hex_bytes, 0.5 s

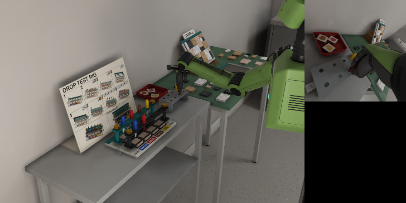R 143 884 1806, 0 100 0, 0 0 100, 7, tips 15 34 124, 23 57 125, 6 56 125, -10 41 58. Base. Camera 972, 0 47 88, 100 0 0

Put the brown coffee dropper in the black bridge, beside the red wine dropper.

9155DC4FA7F88086CEFFF8008008008008008008008008007FF8177F3800800800
